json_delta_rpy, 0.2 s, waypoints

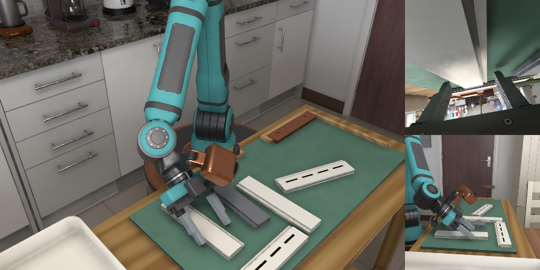R 724 29 773, 50 59 -63, -76 65 0, 68. Camera 1279 53 1377, -83 -7 -55, -7 100 -1

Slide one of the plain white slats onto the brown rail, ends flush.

{"arm": {"position": {"x": 0.2, "y": -0.3, "z": -4.3}, "rotation": {"roll": -0.2, "pitch": -0.2, "yaw": 0.0}}}
